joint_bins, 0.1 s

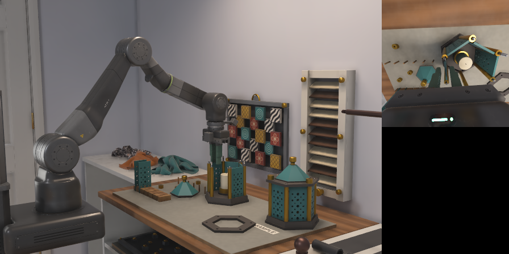R joints -3 49 65 0 67 0, 664 -29 972, 0 0 -100, 7 -100 0, 22. Torso joints 484. Base. Camera -364 -1486 1325, 53 84 -12, 85 -53 -1

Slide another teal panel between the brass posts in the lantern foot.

126 123 131 128 129 131 50 128 128 128 128
